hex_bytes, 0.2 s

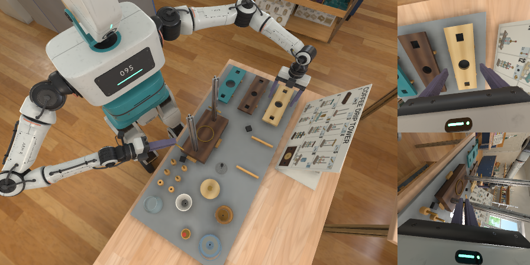R -150 817 320, 84 40 36, 39 -92 10, 6. L 369 886 565, -8 99 -14, 87 0 -50, 100. Base. Camera 970, -4 91 40, 100 5 0

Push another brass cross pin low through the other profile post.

8C58758E36A87EC681FFF80080080080080080038F800800800
